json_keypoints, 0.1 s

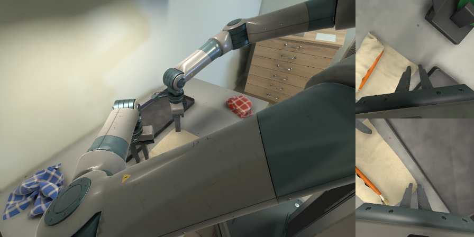R 571 92 793, 0 0 -100, 71 -71 0, 17. L 576 319 793, 0 0 -100, 71 70 0, 26. Base. Camera 195 531 1378, 48 -56 -67, -79 -61 -5
{"right": {"points": [570.8, 91.2, 913.0, 557.9, 104.5, 793.1, 583.8, 78.6, 793.0]}, "left": {"points": [575.7, 319.0, 913.1, 592.5, 334.9, 793.2, 560.0, 302.7, 793.1]}, "base": [0.0, 0.0, 0.000]}

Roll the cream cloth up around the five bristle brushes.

{"right": {"points": [569.6, 92.4, 908.9, 557.8, 104.5, 789.0, 581.6, 80.6, 788.9]}, "left": {"points": [573.9, 316.8, 908.8, 587.2, 329.3, 788.9, 561.7, 304.0, 788.8]}}
